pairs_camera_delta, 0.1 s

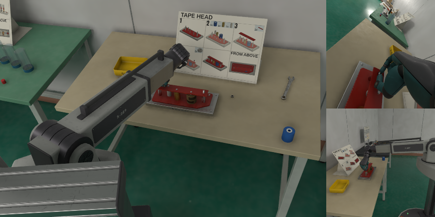R -16 -107 1480, 10 70 71, -84 -32 44, 0, tips 18 36 104, 19 57 103, 7 33 71, -8 29 65, -17 31 57. Base. Camera 1058, -10 -70 -71

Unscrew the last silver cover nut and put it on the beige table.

position x=-1 y=+0 z=+1 rotation rx=-2.4 ry=-20.1 rz=-20.0 thumb thumb_x=+1 thumb_y=+9 thumb_z=-6 index index_x=+2 index_y=-10 index_z=-6 middle middle_x=+0 middle_y=+0 middle_z=+0 ring ring_x=+0 ring_y=+0 ring_z=-1 little little_x=+1 little_y=+0 little_z=+0 | base forward=+0 left=+0 turn_left=+0.0
